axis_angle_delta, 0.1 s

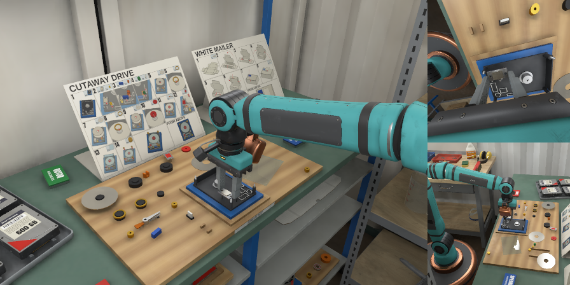R 563 -73 73, 0 0 -100, 98 -18 0, 41. Base. Camera 170 556 647, 50 -71 -51, -81 -58 1

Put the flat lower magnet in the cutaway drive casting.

position: 0.0 0.0 -0.2; rotation: -0.70 -0.25 -0.67 0.1; gripper: 3.6
base: 0.0 0.0 0.0
